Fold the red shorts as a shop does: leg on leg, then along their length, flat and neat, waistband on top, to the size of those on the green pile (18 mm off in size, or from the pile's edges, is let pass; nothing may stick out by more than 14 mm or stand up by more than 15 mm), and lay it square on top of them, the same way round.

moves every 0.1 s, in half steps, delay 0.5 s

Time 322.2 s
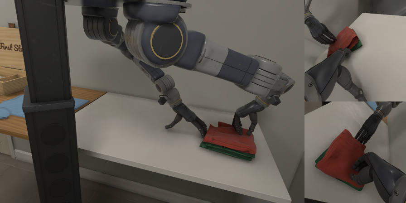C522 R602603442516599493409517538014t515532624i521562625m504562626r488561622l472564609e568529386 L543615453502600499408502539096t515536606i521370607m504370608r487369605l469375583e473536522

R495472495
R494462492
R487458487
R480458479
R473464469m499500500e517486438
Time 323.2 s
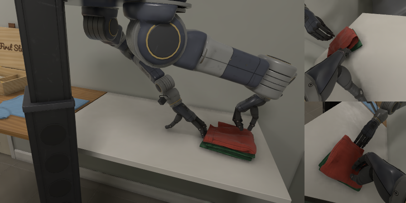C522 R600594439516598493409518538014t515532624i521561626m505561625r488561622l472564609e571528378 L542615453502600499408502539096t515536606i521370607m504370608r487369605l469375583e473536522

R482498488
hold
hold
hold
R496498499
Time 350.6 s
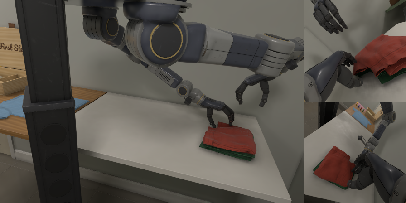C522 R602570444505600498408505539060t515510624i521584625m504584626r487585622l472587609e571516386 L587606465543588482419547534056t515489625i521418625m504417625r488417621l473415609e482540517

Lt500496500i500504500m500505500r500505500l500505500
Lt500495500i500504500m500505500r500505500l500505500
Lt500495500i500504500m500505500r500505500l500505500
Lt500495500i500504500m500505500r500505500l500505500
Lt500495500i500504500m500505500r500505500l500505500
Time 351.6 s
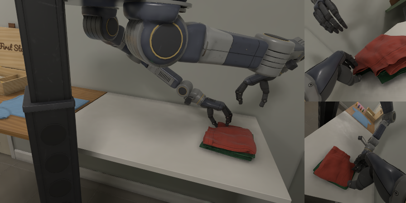C522 R602570444505600498408505539060t515510624i521584625m504584626r487585622l472587609e571516386 L587606465543588482418547534028t515476625i521432625m504433625r488433622l472432609e482540517

Lt500493499i500505500m500506499r500505500l500505500
Lt500493499i500505500m500506499r500505500l500505500
Li500506500m500506500r500505500l500505500
Lt500494500i500507500m500506500r500505500l500505500
Lt500498499i500508499m500507499r500505500l501505500
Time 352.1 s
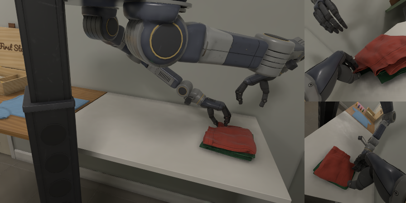C522 R602570444505600498408505539060t515510624i521584625m504584626r487585622l472587609e571516386 L587606465543588482419547534014t515469625i521438625m504441626r488441622l472440609e482540517

Li500510498m500507499r500505500
Lt500492498i500506498m500503498
Lt500486497i500506498m501503498
Lt501481495i499507497m501503497
Lt501480494i499508497m501505498
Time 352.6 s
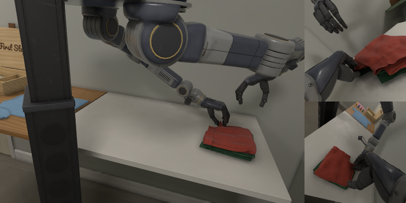C522 R602570444505600498408505539060t515510624i521584625m504584626r487585622l472587609e571516386 L587606465543588482419547534006t515465625i521443627m504446627r488449622l472448609e482540517

hold
hold
hold
L498496500500500498500m500505497
L500496502
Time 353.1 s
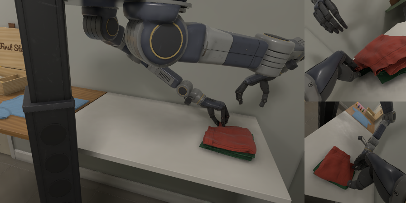C522 R602570444505600498408505539060t515510624i521584625m504584626r487585622l472587609e571516386 L587606465543588482419547534003t515466626i521448626m504449626r488454622l473451609e482540517

L501494502
L503494505
L505496505
L505498505
L504496507
L504498507
L503498505
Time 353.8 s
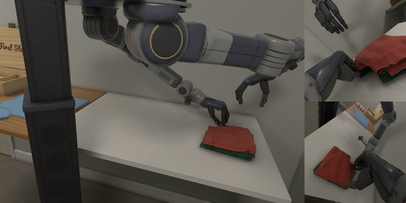C522 R602570444505600498408505539060t515510624i521584625m504584626r487585622l472587609e571516386 L587605466544588482419547534002t515466626i521448626m504450626r488454622l473451609e482539518

L503500505
hold
hold
L498498500
hold
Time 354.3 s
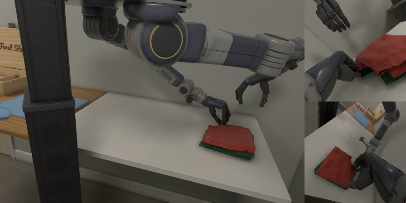C522 R602570444505600498408505539060t515510624i521584625m504584626r487585622l472587609e571515386 L589605468544588482419547534002t515466626i521448626m504449626r488454622l473451609e485535518

hold
Lt502477492i499510496m500506497
Lt503466486i499516493m501509495e515486497
Lt505456478i498522489m501512493e521476497
Le524472495
Lt505456477e526470494
Lt503464483i497518492m500507496r499495501l498495501
L500498500t500495498i499492501m498484502r497474505l494479503
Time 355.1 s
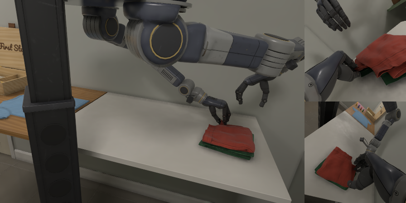C522 R602570444505600498408505539060t515510624i521584625m504584626r487585622l472587609e571516386 L589605469544588482419547534002t515466626i521448626m504449626r488454622l473451609e487533518

L500498500500500502500t499534501i500462501m499460502r498453503l497456498
Lt500547499i501457499m499451499r499452499l501456494
Lt500546498i500465497m500463497r502472496l504470492
L495500497i500482496m500483496r503488497l503487494
L494500499t500508498i500493498r502494498l502494497
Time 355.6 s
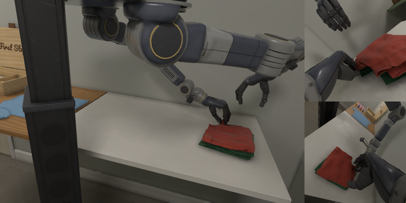C522 R602570444505600498408505539060t515510624i521584625m504584626r487585622l472587609e571516386 L590605469544588482419547534001t515463625i521445627m505448626r487453622l472450609e491527517

hold
L496498499
L494498499
L492498500
L492498500
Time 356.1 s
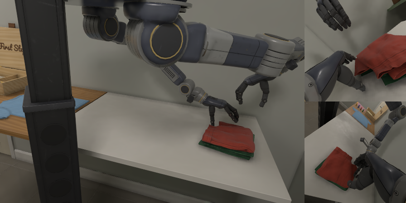C522 R602570444505600498408505539060t515510624i521584625m504584626r487585622l472587609e571516386 L590605469543588482419547534096t515509624i521399626m504396626r487400623l471400605e492526517

L492498500e502494500
L489498502e502494500
L489498502e500494502
L487496501e497496503
L485492503
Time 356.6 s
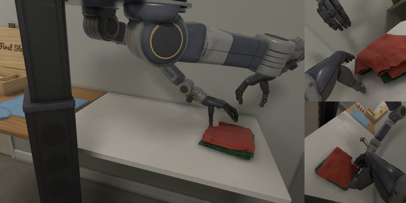C522 R602570444505600498408505539060t515510624i521584625m504584626r487585622l472587609e571516386 L589605469543588482419547534096t515511623i521396625m504395625r487396622l472397603e491526518

L482488506501500502500
L480488507502500507500
L480484507504500509500
L476482506504500509500
L475478510504500509500
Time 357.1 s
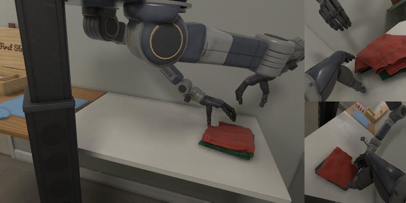C522 R602570444505600498408505539060t515510624i521584625m504584626r487585622l472587609e571516386 L587605470543588482418547534096t515511623i521396625m504395625r487396622l472397603e489526519

L473474510504500509500
L471472509504500509500
L467472508504500509500
L467470510504500509500e475476510
L467470510504500509500e469486511
